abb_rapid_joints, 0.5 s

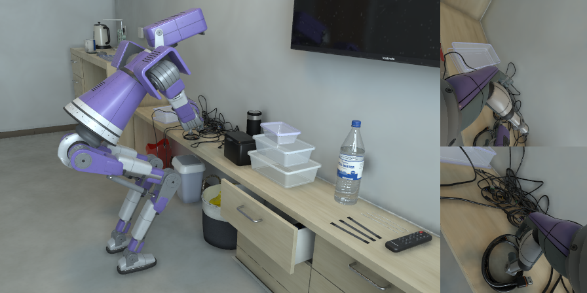R joints 77 -19 -69 66 -2 -70 48, 494 264 496, 2 -1 -100, 90 44 1, 26, tips 16 19 106, 16 75 107, 6 43 74, -10 40 66. L joints 15 27 59 139 66 -67 91, 440 399 775, 78 -59 -23, -48 -79 38, 96, tips 15 12 123, 21 -106 124, 4 -106 125, -13 -107 122. Torso joints 152. Camera -477 -1629 1145, 49 81 -32, 86 -51 2
T_ROB_R: MoveAbsJ [77.3,-19.4,-68.8,66.2,-2.0,-70.2,47.7], vmax, fine, tool0;
T_ROB_R: g_MoveTo 25.9;
T_ROB_R: Set_thumb [16.1,18.5,106.4];
T_ROB_R: Set_index [16.4,75.4,107.4];
T_ROB_R: Set_middle [6.2,43.5,74.4];
T_ROB_R: Set_ring [-10.1,40.3,65.7];
T_ROB_L: MoveAbsJ [15.5,26.9,58.7,138.7,65.5,-67.5,90.7], vmax, fine, tool0;
T_ROB_L: g_MoveTo 96.0;
T_ROB_L: Set_thumb [15.0,12.0,123.1];
T_ROB_L: Set_index [21.1,-105.7,124.2];
T_ROB_L: Set_middle [4.0,-106.2,125.3];
T_ROB_L: Set_ring [-12.6,-106.9,121.5];
Set_torso [151.5];

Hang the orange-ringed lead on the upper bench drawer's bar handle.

T_ROB_R: MoveAbsJ [80.0,-18.6,-74.6,62.0,1.5,-65.8,52.9], vmax, fine, tool0;
T_ROB_R: g_MoveTo 25.8;
T_ROB_R: Set_thumb [15.9,18.2,106.6];
T_ROB_R: Set_index [16.4,74.8,107.4];
T_ROB_R: Set_middle [6.2,43.5,74.7];
T_ROB_R: Set_ring [-10.1,39.6,66.3];
T_ROB_L: MoveAbsJ [15.5,26.8,58.5,138.6,65.4,-67.3,90.5], vmax, fine, tool0;
Set_torso [152.5];
